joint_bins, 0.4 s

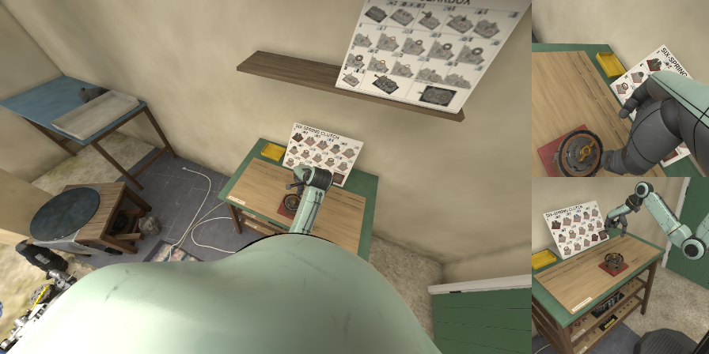R joints -2 7 117 16 -91 -22, 541 78 250, 0 0 -100, 87 48 0, 38, tips 19 17 149, 20 96 150, 8 52 89, -13 48 80. Torso joints 810. Base. Camera 54 18 966, 53 25 -81, 43 -90 0

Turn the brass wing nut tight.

done
